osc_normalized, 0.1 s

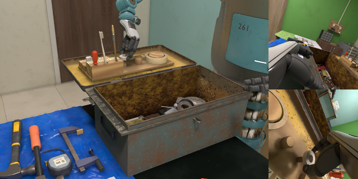R 443 -362 947, 39 -4 -92, 19 98 4, 24, tips 15 19 124, 15 73 126, 6 45 63. L 377 159 1005, 1 -92 -39, -99 4 -12, 96, tips 15 12 123, 21 -106 124, 4 -106 125. Base. Camera 1090 452 1321, -58 -68 -45, -77 64 2

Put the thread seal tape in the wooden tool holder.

[-0.001, -0.001, -0.009, 0.000, 0.000, 0.000, 0.81, 0.000, 0.000, 0.000, 0.000, 0.000, 0.000, 0.000, 0.000, 0.000, 0.000, 0.000, 0.000, 0.000, 0.000, 0.000, -1.00, 0.000, 0.000, 0.000, 0.000, 0.000, 0.000, 0.000, 0.000, 0.000, 0.000, 0.000, 0.000]
